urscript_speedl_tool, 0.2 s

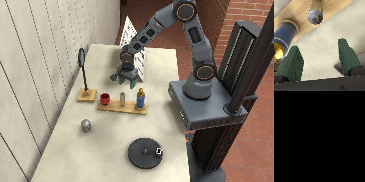R -23 785 941, 0 100 -1, -84 1 53, 60. Base. Camera 1753, 2 66 75, 100 -4 0

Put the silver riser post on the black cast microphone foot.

speedl(in_tool([0.002, 0.004, 0.018, -0.02, 0.00, -0.03]), a=5)
rq_move(92)
set_base([0.000, 0.000, 0.00])
